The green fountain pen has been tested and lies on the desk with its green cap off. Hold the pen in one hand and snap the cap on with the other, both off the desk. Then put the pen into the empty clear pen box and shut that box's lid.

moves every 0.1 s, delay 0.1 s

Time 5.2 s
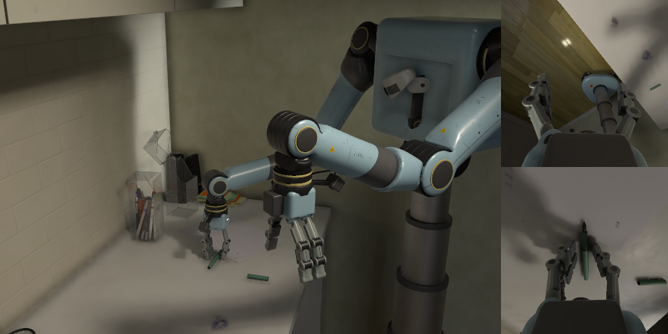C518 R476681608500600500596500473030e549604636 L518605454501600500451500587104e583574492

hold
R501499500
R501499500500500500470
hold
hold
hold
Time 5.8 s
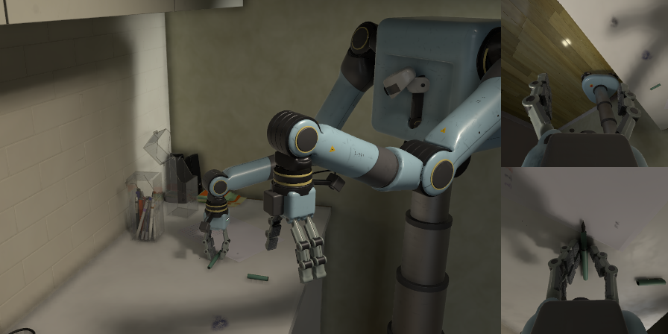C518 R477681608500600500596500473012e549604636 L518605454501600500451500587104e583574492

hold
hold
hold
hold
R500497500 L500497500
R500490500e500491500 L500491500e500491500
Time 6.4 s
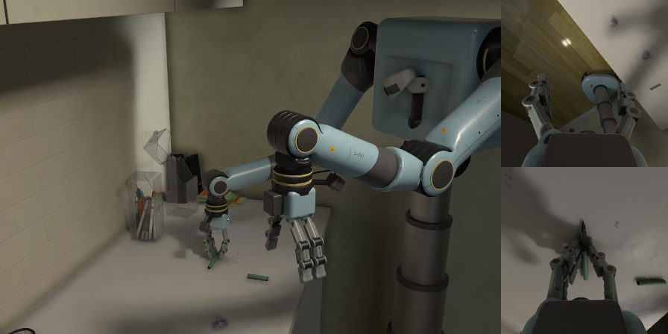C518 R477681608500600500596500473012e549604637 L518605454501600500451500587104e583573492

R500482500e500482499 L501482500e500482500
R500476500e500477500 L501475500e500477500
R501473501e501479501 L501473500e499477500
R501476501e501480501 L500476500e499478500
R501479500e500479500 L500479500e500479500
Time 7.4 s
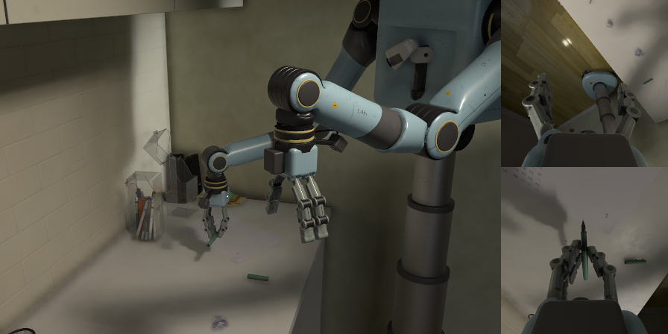C518 R477664608500600500596500473012e549587636 L518587454501600500451500587104e584556492

hold
hold
R504497490498497499500 L498503504501501501460
R507494477496493498500 L496510509503502502460
R511492462492488496500 L493520517507504503460
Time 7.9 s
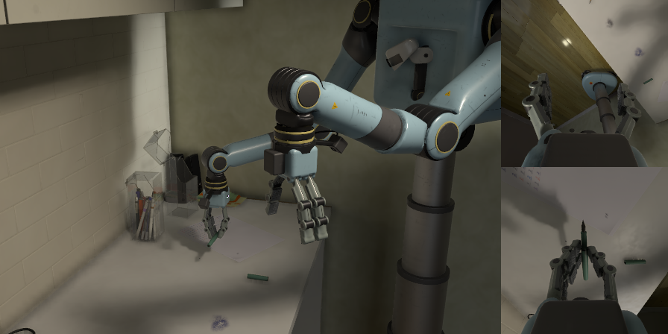C518 R478663606501600498597499476012e549587635 L518588455500600501452499588104e584557492

R514490452489484495500 L491528524509505505500
R516489447487483495500 L489533533512506507500
R517488445486482496500 L489536538513506508460
R518488444485482496500 L490535541514505508460
R517488444485482497500 L491534542515504508463
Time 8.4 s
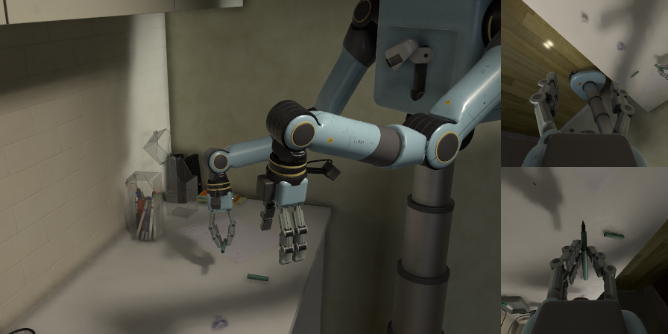C518 R485658579512597478599490508012e549586623 L512605471491597521462477589072e587564497

R517488444485483498500 L492531543516503509500
R517487444484483499500 L493529543516502509500
R517487446484484500500 L495526542515500508500
R516486449484485501500 L495524542515499508500
R514487459488489500500 L496522542516498508500
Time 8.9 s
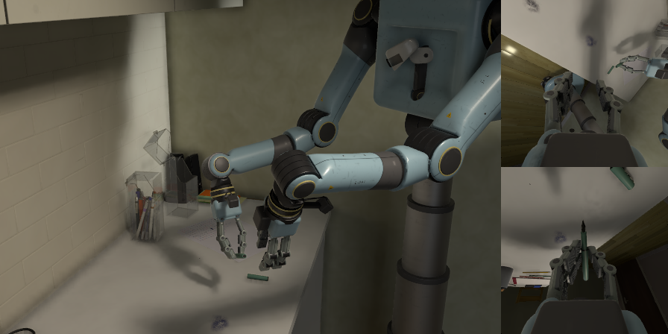C518 R494651549524587458591495541012e548583610 L509621493479585547470448580042e592572504

R511487471492494500500 L498520541516497507500
R508490484 L499517539516496506500
R505494492 L499516538516495506500
R502497497500500500500 L499513533514494506500
L500510527512494504500
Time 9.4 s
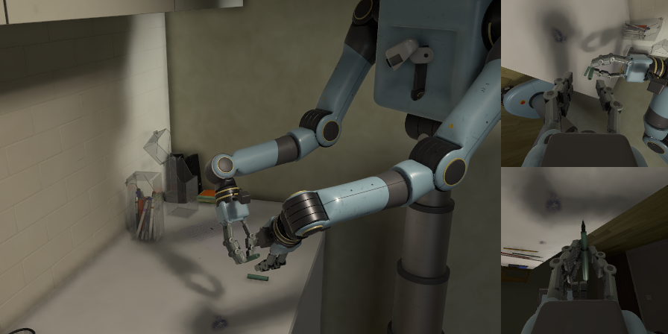C518 R498646538527583451588500548012e549582606 L507632516465564569473423558042e598579510

L500507518509495503500
L501504511506497502500
L501501505
hold
L500500500
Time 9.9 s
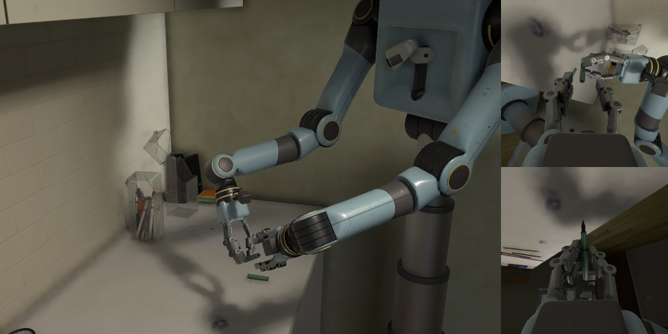C518 R498646538527583451587500548012e549582606 L507634522459556572473417549042e600581513

hold
R501499500
R503495498
R505491495
R507490492500499500500
R507491490
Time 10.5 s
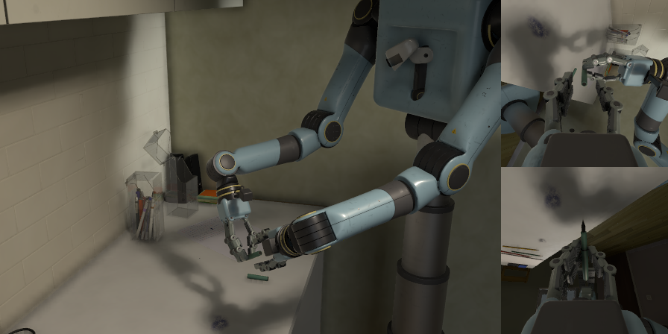C518 R500643535527583451587500549012e551583605 L507634522459556572473417549042e600581513

R505494492
R503496495
hold
hold
hold
L500499500500500500460
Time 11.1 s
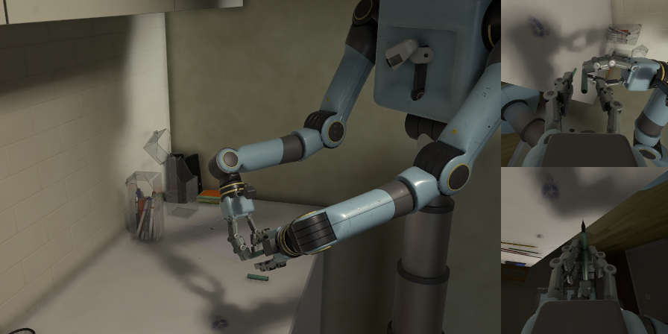C518 R501641533528583451587500549012e552583603 L507634522459556572473417549042e600581513

L500499500500500500460
L500500501500500500461
R501499500500500501500 L501500501
hold
hold
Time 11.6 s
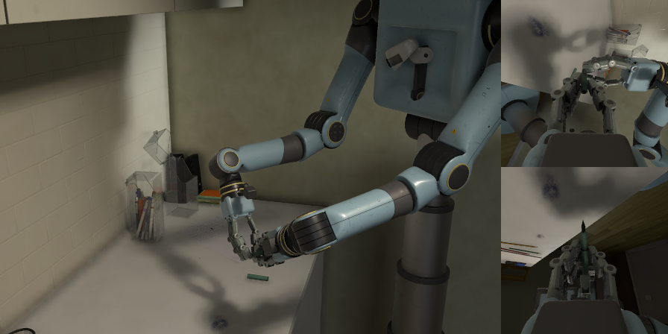C518 R502641533527583452587501549012e553583603 L507634522460556573473417549010e600581513

hold
hold
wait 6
R501499501500500500518
hold
R500499500
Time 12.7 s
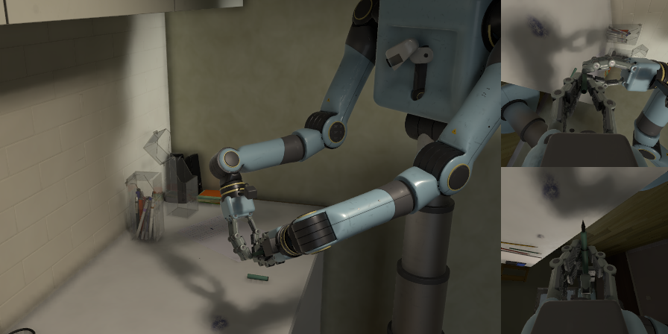C518 R502641533527583452587500549016e553583603 L507634522460556573473417549009e600581513

hold
hold
hold
R500499502
R499497504
R498495506
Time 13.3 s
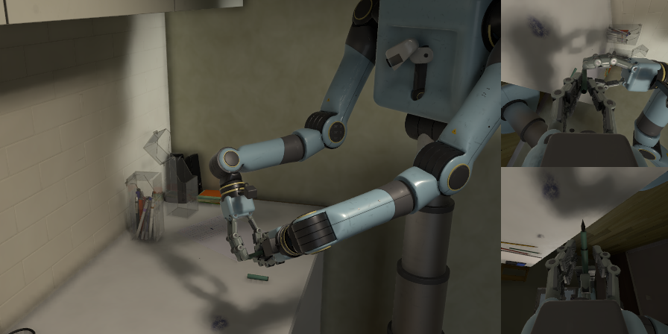C518 R501641534527583452587500549030e553583604 L507634522460556572473417549009e600581513

R496495508
R496496511499498501500
R496497514499495503500
R498499517498488507500
R500502519497479512500
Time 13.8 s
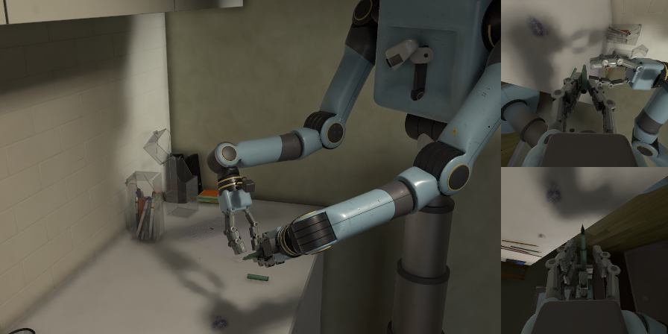C518 R499639540526584452582506556030e552585608 L507634522460556572473417549009e600581513

R501507520496470518500
R501510520495462523500
R503512520495456524500
R504513520495454524500
R505515519496453523500
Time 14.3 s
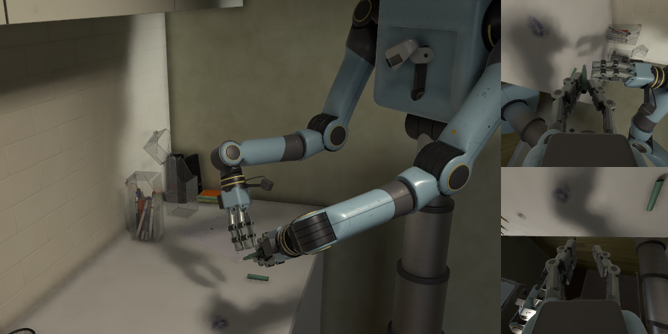C518 R500644550522589461528533590030e557588613 L507634522460556572473417549009e600581513

R505515518497452522500
R505515518497451521500
R505514518498450520500
R506515519499450519500
R505514518499450517500
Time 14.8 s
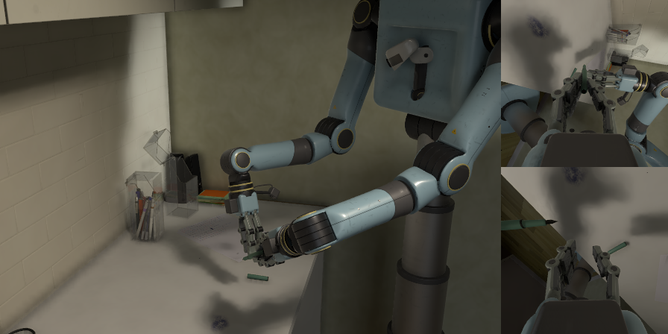C518 R503652560516595473436531570030e563591615 L507634522460556572473417549009e600581513

R505514518500450516500
R505514518501449515500
R506514519502448513500
R506513519502448512500
R505512518502448511500
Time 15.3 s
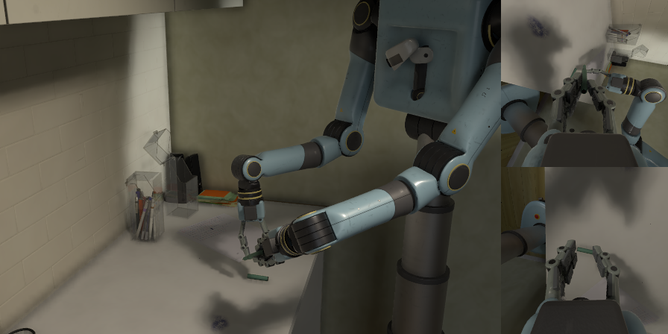C518 R506660571508599486403505477030e570593618 L507634522460556572473417549009e600581513

R504513516504448510500
R503513512504450508500
R503513509505453506500
R502512506504460505500
R501510503503470503500
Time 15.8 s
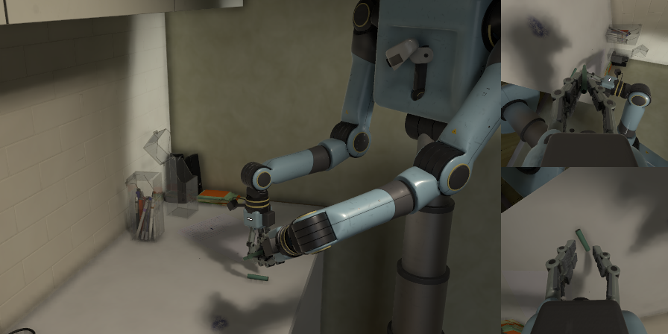C518 R507667577501600498456498410030e574594618 L507634522460556572473417549009e600581513

R500508502502481502500
R500506501502490501500
R500504500
hold
hold
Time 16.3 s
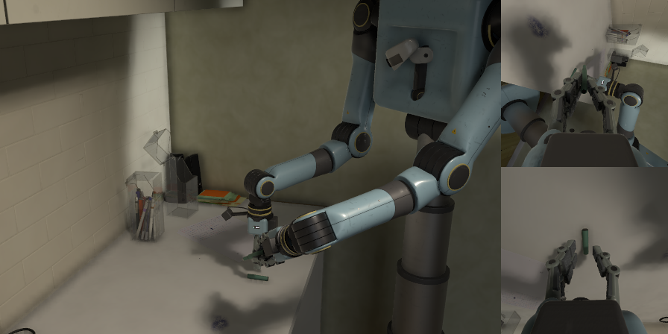C518 R507670577500600500473500404030e573594617 L507634522460556572473417549009e600581513

hold
R501509500
R501518500499500500500
R501521499
R500518499
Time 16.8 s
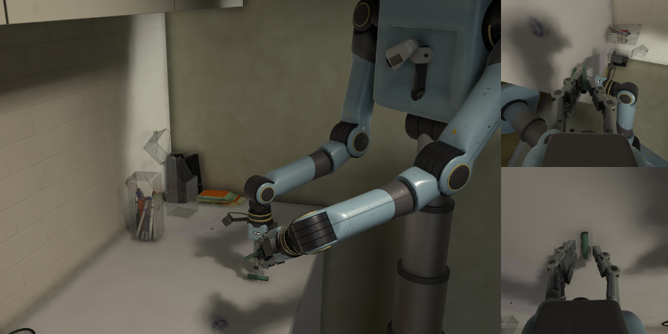C518 R508677577500600500473500404030e572593616 L507634522459556572473417549009e600581513

R500512499
R500506500
R501502500500499500500
hold
hold
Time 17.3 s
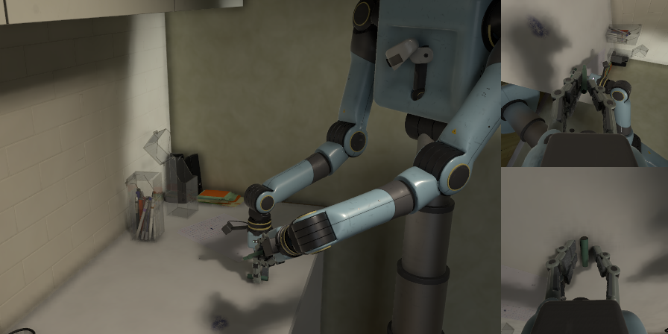C518 R508680577500600500474500403030e570593616 L507634522460556572473417549009e600581513

R500499500500500500470
hold
hold
hold
hold
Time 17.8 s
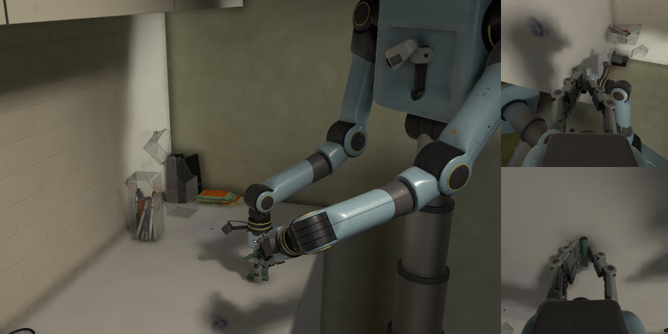C518 R507680577500600500474500403013e570593616 L507634522460556572473417549009e600581513

hold
hold
hold
R500497499499503500500
R500493499499508500500
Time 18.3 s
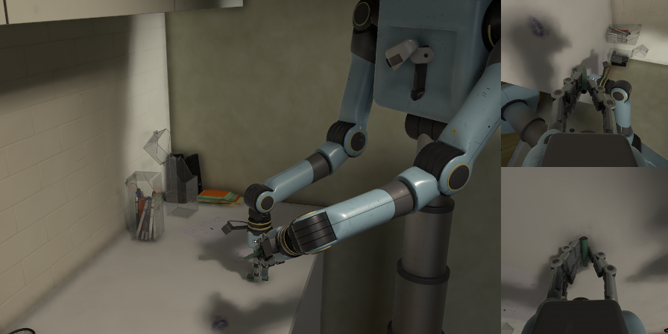C518 R507680577500600499472499404013e570593616 L507634522460556572473417549009e600581513

R499490498498518499500
R499488497497528497500
R498486497496540495500
R497484495495549493500
R495483493495553491500
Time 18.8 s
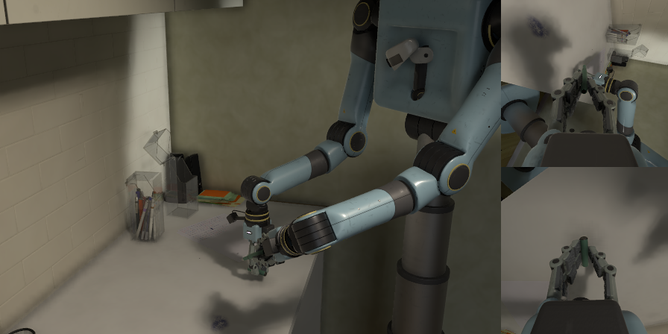C518 R507673575504600492423498436013e570593618 L507634522460556572473417549009e600581513

R493483491496554490500
R490487487498555488500
R488491483498555486500
R486491482499554485500
R486490483500553485500
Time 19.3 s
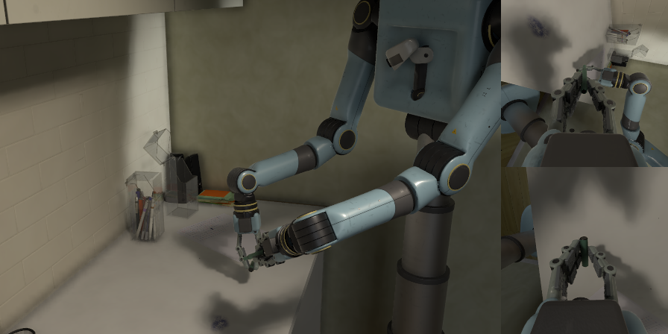C518 R500666567513597478411521539013e561590617 L507634522459556572473417549009e600581513

R487488483501553483500 L500499500
R488487483501553482500
R488486484502552480500
R489487485503552479500
R490487485504551477500
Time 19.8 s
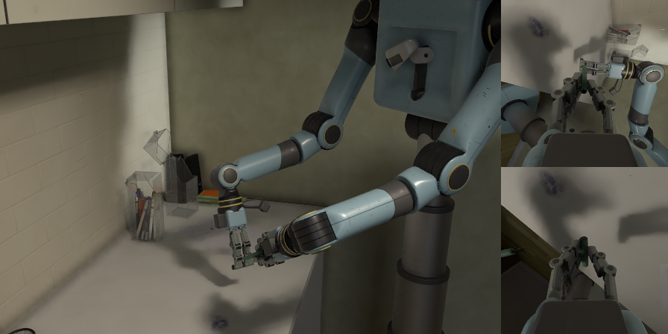C518 R494660558520592466493536593013e550585614 L507634522459556572473417549009e600581513

R493489486504550476500
R495490488505550475500
R497491490506548474500
R499491491505542476500
R500493493505535479500
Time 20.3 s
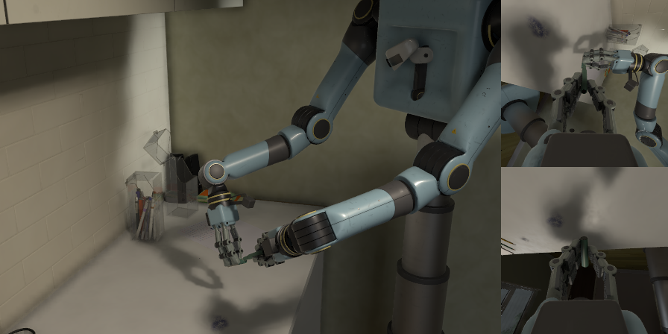C518 R491655552526585455571515569013e544581613 L507634522459556572473417549009e600581513

R501496495504524485500
R501497496502514491500
R502497497501506496500
R502497498500502499500
hold
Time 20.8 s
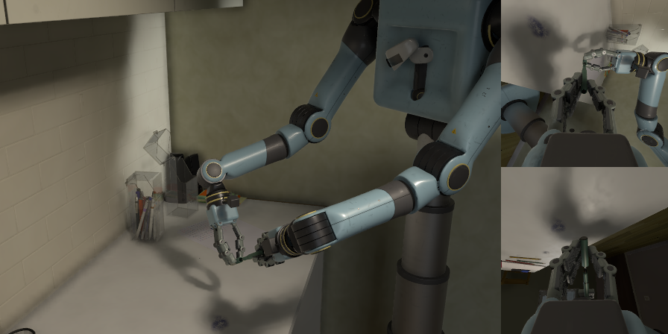C518 R492653550528583451587500548013e543581613 L507634522460556572473417549009e600581513

hold
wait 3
R501500498
R502499496
R503496494501500500500
R504494493
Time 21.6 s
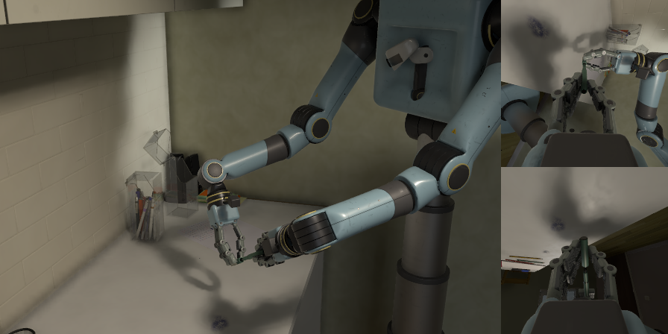C518 R492653549528583451587500549013e544581612 L507634522460556572473417549009e600581513

R505494492
R505494493
R504495495
R503496496
hold
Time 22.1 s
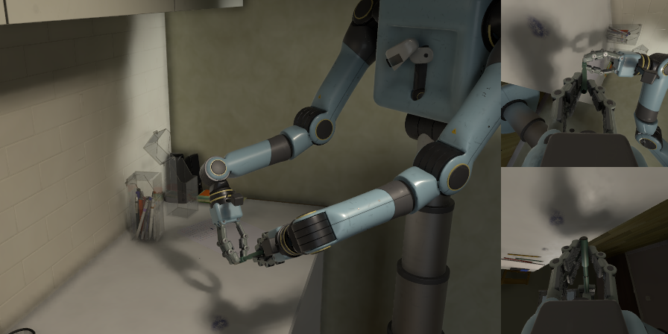C518 R494650545527583452587499549013e546582610 L507634522460556572473417549009e600581513

hold
hold
R502496496
R505493492
R507491489
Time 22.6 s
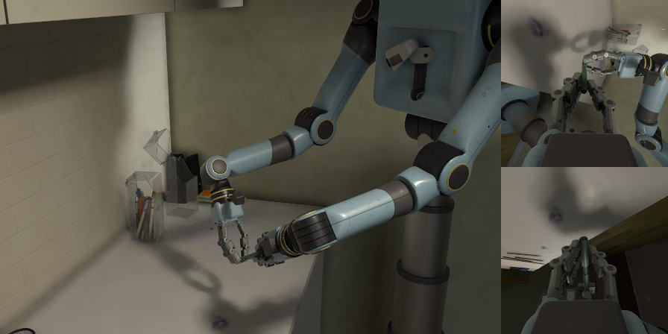C518 R495649543528583452587499549013e547582609 L507634522460556572473417549009e600581513

R507491488
R506491489
R506492490
R506492489
R506492489
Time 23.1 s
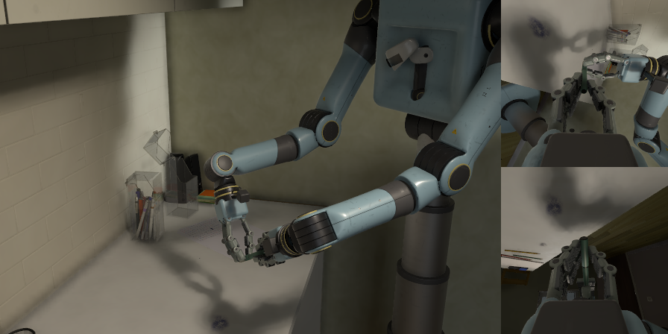C518 R498646539527584453588499548013e550583607 L508633520460556572473417549009e601581512

R505493491
hold
L498504508
hold
R504495493
R501498497
R499502502
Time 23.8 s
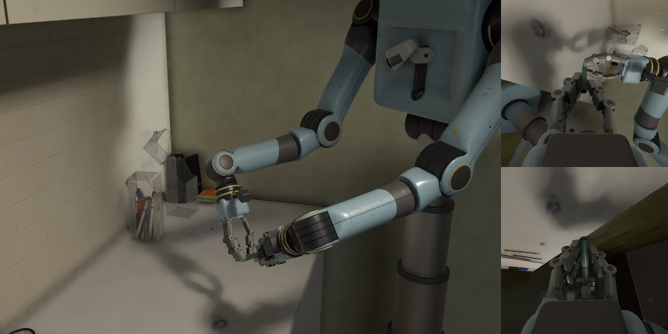C518 R498645539527584453588499548013e550583606 L508633520460556572473417549009e601581512

R497503504
R498502504
hold
R500500500
hold
hold
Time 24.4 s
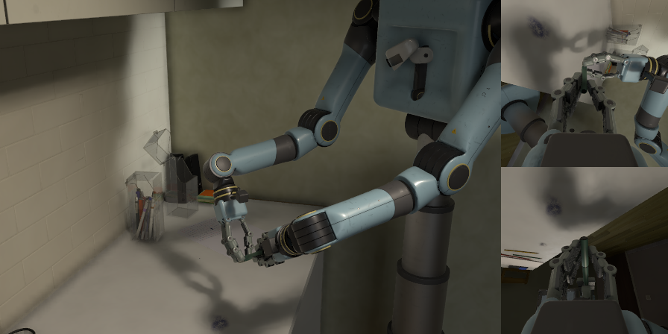C518 R497647541528583452587499549013e548582608 L507634522459556572473417549009e600581513

R500500501500500500521
hold
R500499500
hold
hold
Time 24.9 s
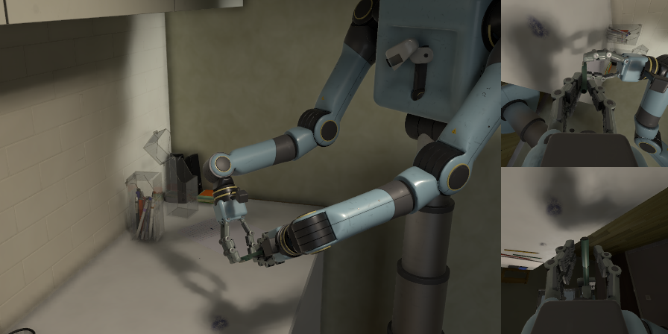C518 R497646541528583452587499549034e548582608 L507634522460556572473417549009e600581513

R501500500
R500499501499500500500 L500499501
R498493505495500498500 L499494503503500502500
R494485510491500495500 L497488506506500503500
R491478515487500493500 L495482509509500505500
R490472517484500491500 L494478510511500506500
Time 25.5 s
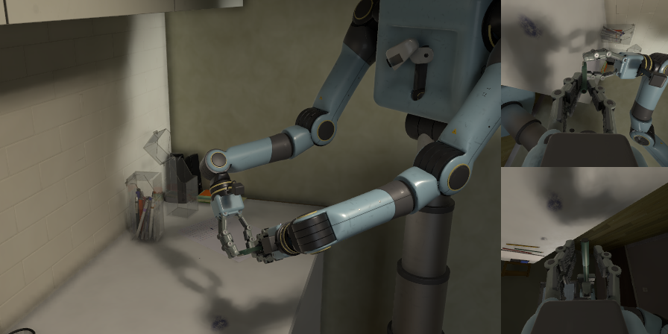C518 R494639545533573440587500549034e545582613 L506629525457546577477411540009e600581513

R491469517483500490500 L495476510511500507500
R491468516483500490500 L496476508511500507500
R493472513485500491500 L497479507510500506500
R495478510488500493500 L497484504508500504500
R498487505 L499491502
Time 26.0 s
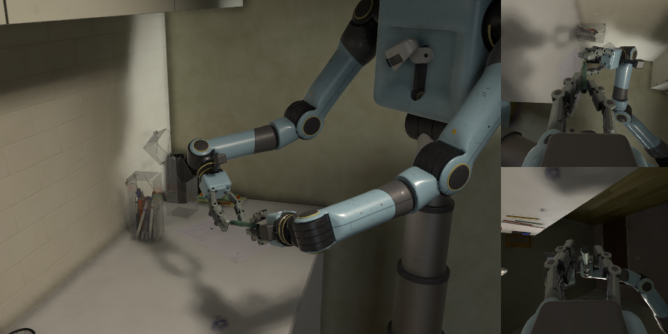C518 R491626552542551425587500549034e539580624 L504619528453529583486404525009e600581513

R500495501498500499500
L501499500
R500500500500500500466
hold
hold
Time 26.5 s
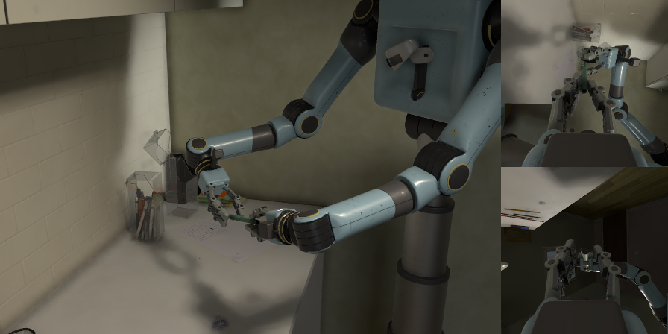C518 R490625552543549424587500549022e538580624 L503618528453528584486404524009e600581513

hold
hold
hold
hold
hold
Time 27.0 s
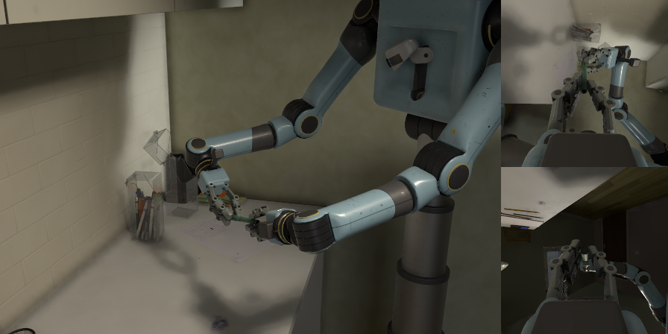C518 R490625552543549424587500549013e538580624 L503618528453528584486404524009e600581513

R500500500500501499500 L501500500500500501525
hold
hold
L500499500
hold
R501499500
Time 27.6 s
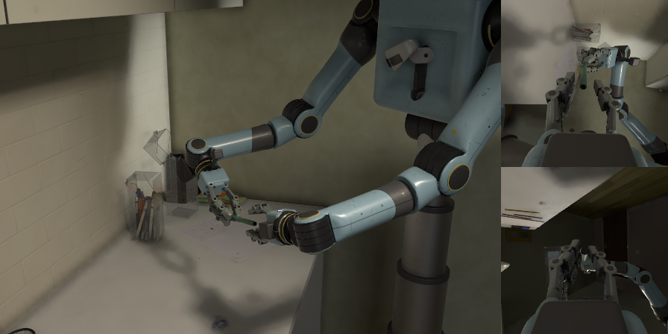C518 R490625552542549424588499548013e538580624 L503618528453528584487404524034e600581513

R498501506
R492504515
R486505529500500501500
R483503542501500502500 L500500501
R482499552504500506500
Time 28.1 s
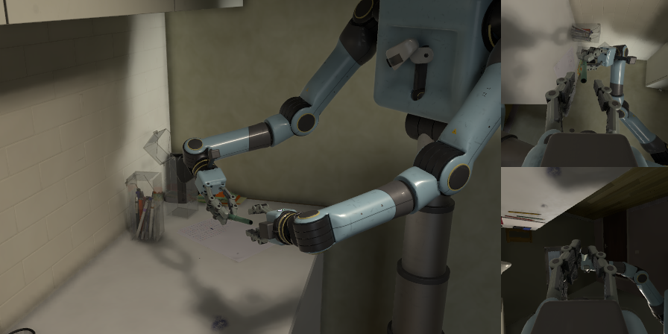C518 R485627563542549424588500548013e535578630 L503618528453528584487404524034e600581513

R482495557507500511500
R483493558510500517500
R483493559513499521500
R482493559516499523500
R482492560517498523500
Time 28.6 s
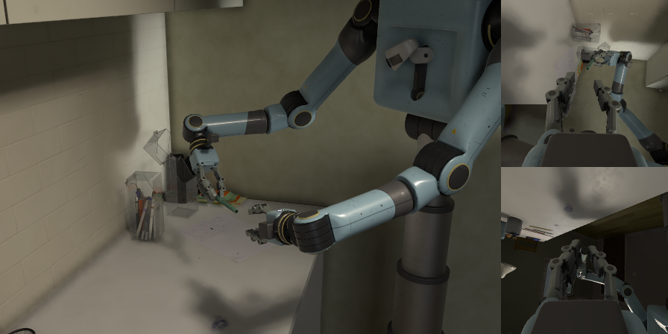C518 R476624595522575437584518551013e539578654 L503618528453527584487404524035e600581513

R482492560518497522500
R482492560518497521500
R482492560519496521500
R482491560520496521500
R481491560521496520500
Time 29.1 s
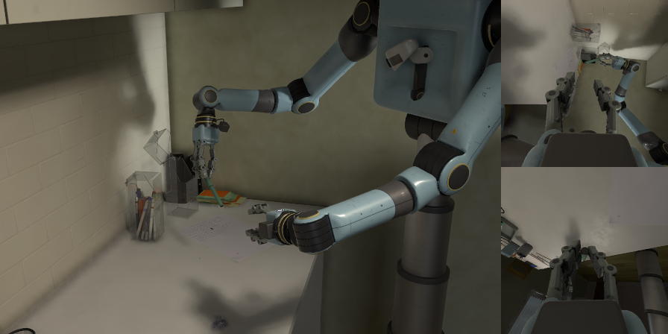C518 R467620624494593465572529563013e544569678 L503618528453527584487404524034e600581513

R482490560522496519500
R482490561523496517500
R482490561524496517500
R481490561524496516500
R481490561525497515500
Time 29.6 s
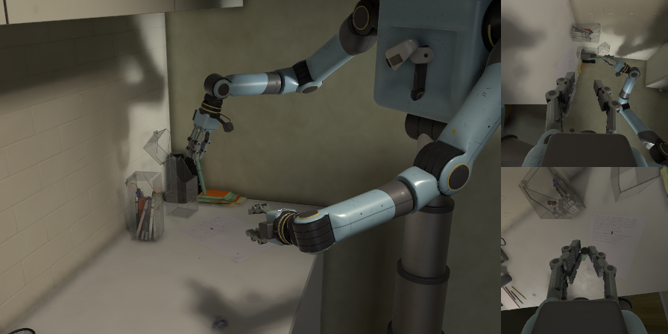C518 R457615657463593503558521579013e548556694 L503618528453528584487404524034e600581513

R479492560523498513500
R477495559520498511500
R476498554515499507500
R477501546509500504500
R481502534505500502500
